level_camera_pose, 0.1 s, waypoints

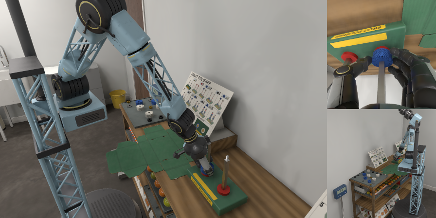R 162 656 706, 41 91 7, -17 0 99, 55, tips 0 -38 176, 30 30 177, 0 40 179, -30 31 178. Base. Camera 740, -2 45 89, 100 5 0
R541664427541591507483500599055t500500500i500500500m500500500r500500500 B500500500

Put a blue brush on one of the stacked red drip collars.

R541661426540591507483500599057t500499500i500502500m500501500r500502500
